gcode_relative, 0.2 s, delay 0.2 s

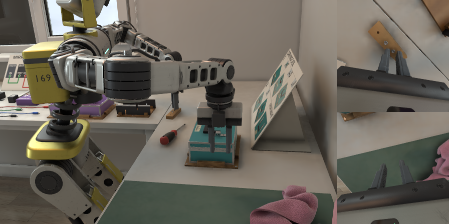R 421 -269 132, 0 0 -100, 97 -25 0, 30. L 329 365 37, 0 0 -100, -27 96 0, 16. Base. Camera 281 -1114 552, 1 94 -34, 100 -3 -6

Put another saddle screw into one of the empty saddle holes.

T2 G91 G1 X0.7 Y0.1 Z-0.5 A0.0 B0.1 C-0.5 S15.7
